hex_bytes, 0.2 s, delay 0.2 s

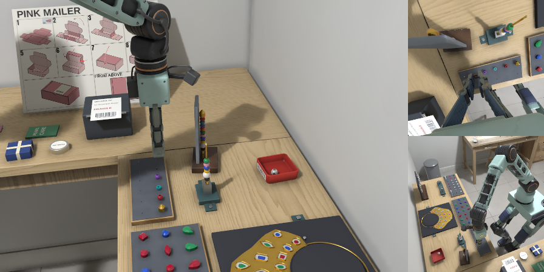R -111 514 796, 0 100 -1, 16 0 -99, 11. Base. Camera 594, -1 52 85, 100 2 0

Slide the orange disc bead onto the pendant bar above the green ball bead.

91F90F658800800800F44800800800
